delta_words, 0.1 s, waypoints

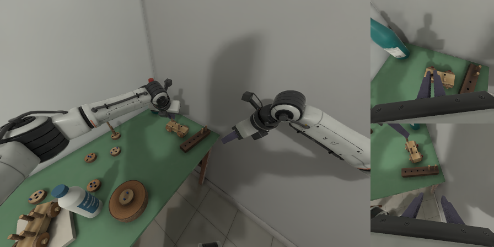R 196 408 347, -20 90 38, 89 0 47, 59. L -73 426 512, 10 84 53, 98 0 -19, 9. Base. Head -6 43. Camera 1263, 0 68 73, 100 0 0

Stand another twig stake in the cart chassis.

R right 0 ccw 1 L down 16 tipaway 0 close 9 B500500500 E498500
